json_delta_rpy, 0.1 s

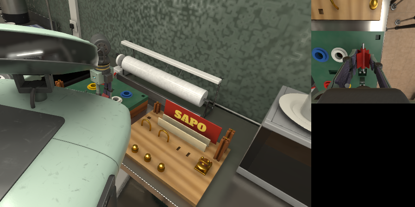R 563 32 161, -1 -1 -100, -88 47 0, 31. Base. Camera -147 -266 704, 80 7 -59, 16 -98 11

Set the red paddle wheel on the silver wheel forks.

{"arm": {"position": {"x": 11.9, "y": 19.9, "z": 2.1}, "grip": 0.23}}
